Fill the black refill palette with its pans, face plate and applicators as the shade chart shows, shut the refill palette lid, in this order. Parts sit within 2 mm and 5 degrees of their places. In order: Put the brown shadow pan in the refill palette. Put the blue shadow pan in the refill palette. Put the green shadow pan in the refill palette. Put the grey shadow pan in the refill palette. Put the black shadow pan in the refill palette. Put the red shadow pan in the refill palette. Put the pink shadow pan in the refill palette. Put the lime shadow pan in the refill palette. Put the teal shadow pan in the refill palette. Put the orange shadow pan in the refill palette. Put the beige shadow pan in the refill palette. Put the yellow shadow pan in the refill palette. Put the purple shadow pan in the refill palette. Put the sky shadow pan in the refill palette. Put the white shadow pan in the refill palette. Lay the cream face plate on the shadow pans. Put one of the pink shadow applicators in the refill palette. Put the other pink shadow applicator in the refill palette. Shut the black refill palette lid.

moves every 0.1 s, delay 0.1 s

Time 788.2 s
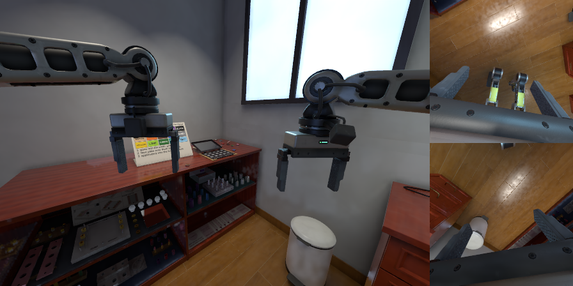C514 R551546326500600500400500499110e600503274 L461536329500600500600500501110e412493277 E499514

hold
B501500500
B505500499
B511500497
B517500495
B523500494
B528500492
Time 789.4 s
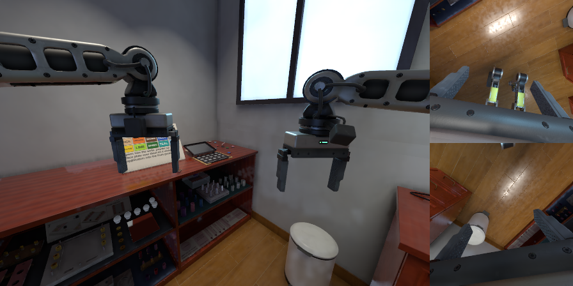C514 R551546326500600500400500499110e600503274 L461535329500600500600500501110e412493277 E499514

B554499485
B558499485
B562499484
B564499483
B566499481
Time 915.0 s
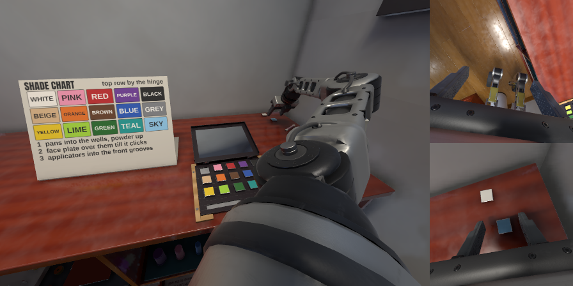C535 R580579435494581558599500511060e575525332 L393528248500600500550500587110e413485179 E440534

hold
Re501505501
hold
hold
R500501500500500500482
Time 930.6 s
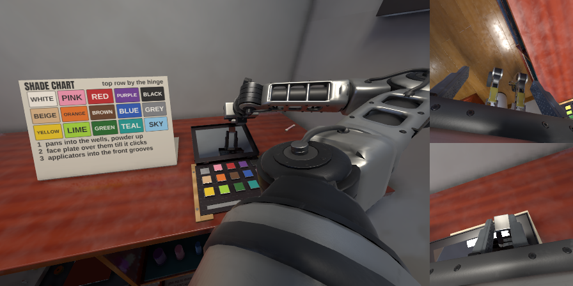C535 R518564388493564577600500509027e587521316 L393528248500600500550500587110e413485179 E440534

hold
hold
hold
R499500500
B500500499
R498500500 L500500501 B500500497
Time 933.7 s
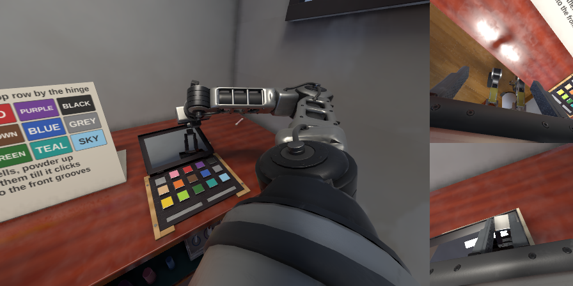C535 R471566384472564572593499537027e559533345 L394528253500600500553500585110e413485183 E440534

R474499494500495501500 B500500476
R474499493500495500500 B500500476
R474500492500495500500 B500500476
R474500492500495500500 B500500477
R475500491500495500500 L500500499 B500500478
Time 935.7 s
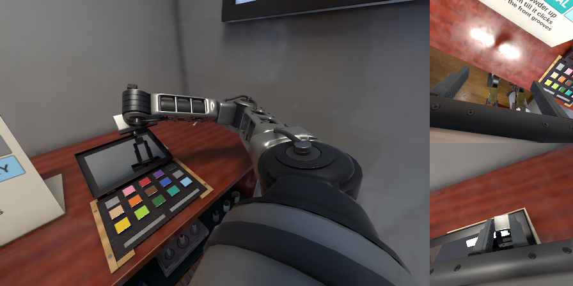C535 R426565367452564560578500562027e521544353 L393528250500600500551500586110e413486181 E440534

R493500496 L499500497 B500500496
R495500497 L499500497
R496500497501499500500
R496500498 L500500498500499500500
L500500498
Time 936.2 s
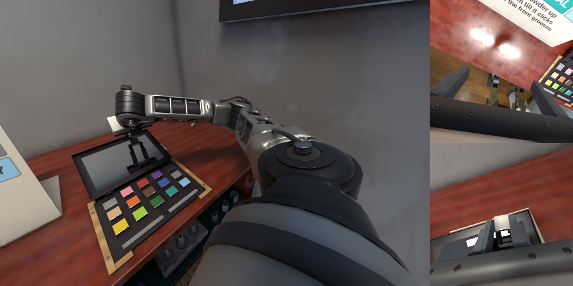C535 R423565364451563560577499564027e518545353 L393528248500600500550500586110e412486180 E440534

hold
hold
hold
R501498495
R502496487500499500500
R503496474500498500500
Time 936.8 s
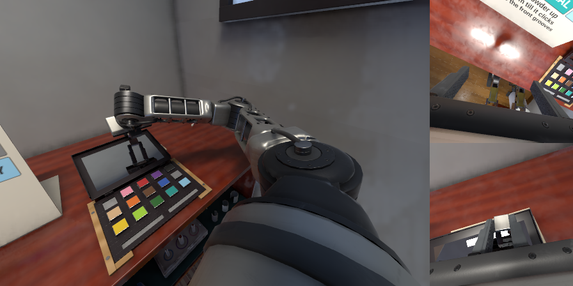C535 R422565364451563560577499564027e517545353 L393528248500600500550500587110e412486180 E440534

R504498462500498500500
R505499453500498500500
R507500448500497500500
R507500446500497500500
R506501446499497500500e470496493
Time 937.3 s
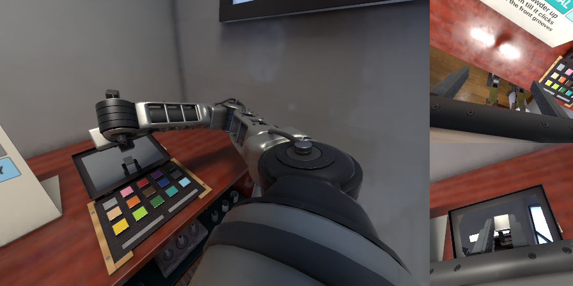C535 R425564342448563557574500568027e511546352 L393528248500600500550500587110e412486180 E440534

R506502447499497500500e469486493
R507504448500497499500e465479490
R506511453500497499500e467478490
R505520462500497500500e473482490
R503528476e482488493
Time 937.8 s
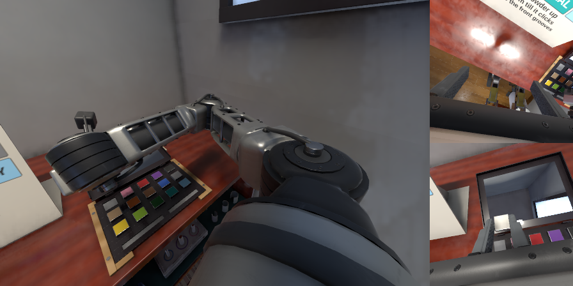C535 R429567314445563554570500572027e494539347 L393528248500600500550500587110e412486180 E440534

R501532487499498500500e489492495
R501527495e495495497
R500517498e496494497
R500509500e499495500
hold
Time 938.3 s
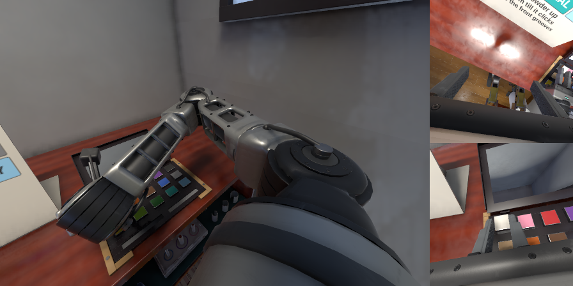C535 R430580307443563552568500574027e487534344 L393528248500600500550500587110e412486180 E440534

hold
hold
R500503500
R500506500e498496499
R500506500e497492498
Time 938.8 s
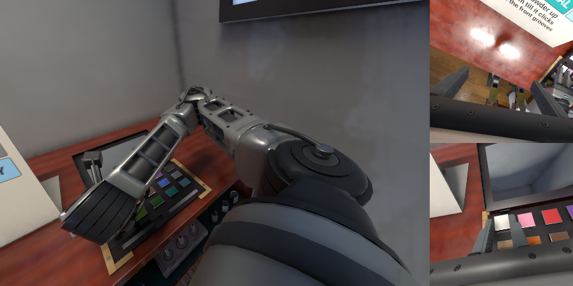C535 R430582307443563552568500574027e487534344 L393528248500600500550500587110e412486180 E440534

R500504499e497494498
R500504499
R500503500
hold
hold
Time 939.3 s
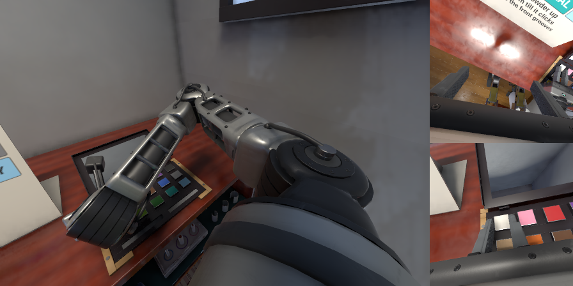C535 R430584307443563552568500574027e486532343 L393528248500600500550500587110e412486180 E440534

R500501500500500500510
R500501500500500500506
hold
hold
R500497500
R500492500
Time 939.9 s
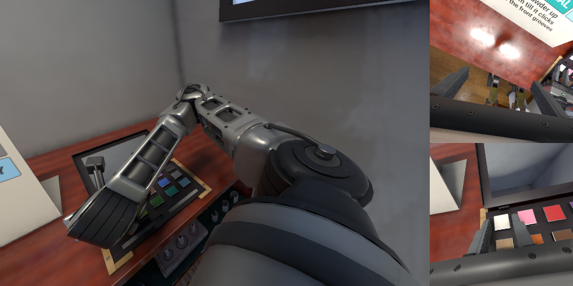C535 R430584307443563552568500574037e486532343 L393528248500600500550500587110e412486180 E440534

R503484503499501498500
R507477508496504495500
R514477517492508492500
R522485528489510490500
R528492536487511489500e550492517
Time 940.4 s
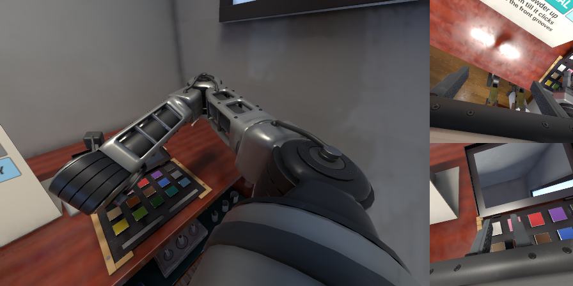C535 R434575312453572551573500568033e492527346 L393528248500600500550500587110e412486180 E440534

R531495539486512489500
R530496536487512490500
R527498533488511492500
R521499526490508494500
R514499517493505496500
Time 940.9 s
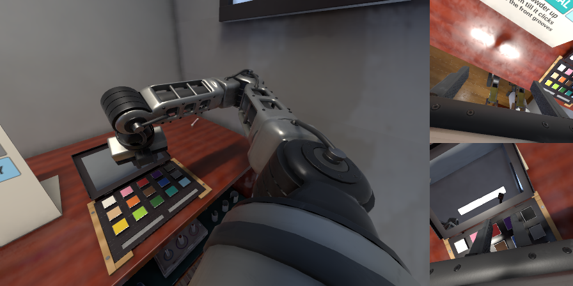C535 R450572331477590538586501551033e519526353 L393528248500600500550500587110e412486180 E440534

R507499509497503497500
R503499503
hold
hold
hold
R500499500 L500498500
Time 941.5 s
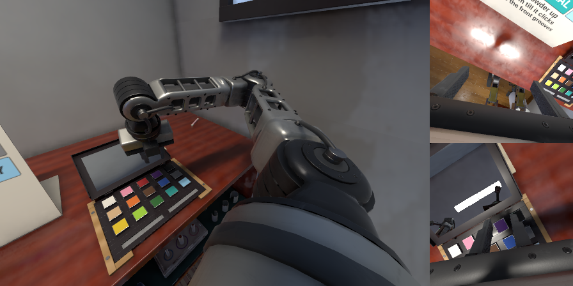C535 R453572335481592534588500548033e524527353 L393528248500600500550500587110e412486180 E440534

R500494500e501492500 L500493500e500493500
R500486500e501484500 L500486500e500485500
R500479500e500480500 L500479500e500480500
R500475500e500478500 L500475500e501478501
R500476500e500478500 L500475500e501478501
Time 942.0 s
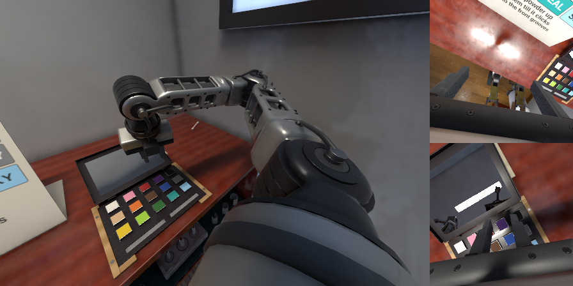C535 R453571335481592534588500548033e525528353 L393527248500600500550500587110e413487180 E440534

R500479500e500479500 L500479500e500480500
R500480500e500480500 L500481500e499481500
R500479500e500480500 L500480500e500480500
R500480500e501480500 L500480500e500480500
R500481500e501480500 L500481500e500480500
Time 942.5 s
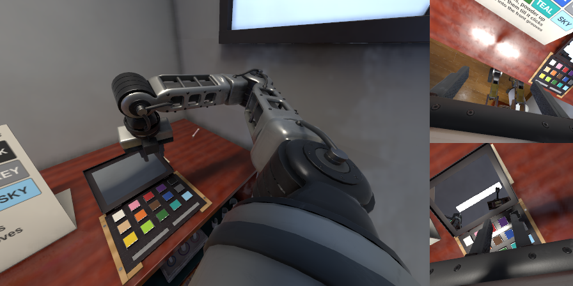C535 R453570335481592534588500548033e524527353 L393526248500600500550500587110e413487180 E440534

R500481500e501481500 L500481500e500480499
R500481500e500481500 L500481500e500480499
R500484500e501481500 L500484500e499481499
R500491500e501486500 L500491500e499486498
hold
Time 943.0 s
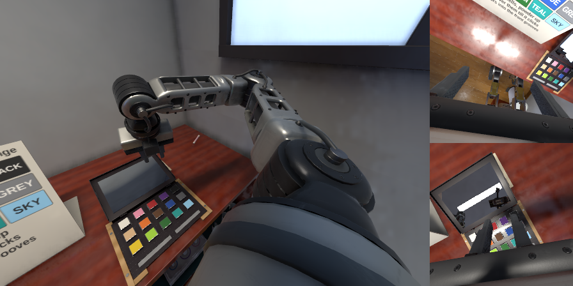C535 R453571335481592535588500548033e524527353 L393527248500600500550500587110e413487180 E440534

R500500500
hold
hold
hold
L500499500 B500500502
B500500510
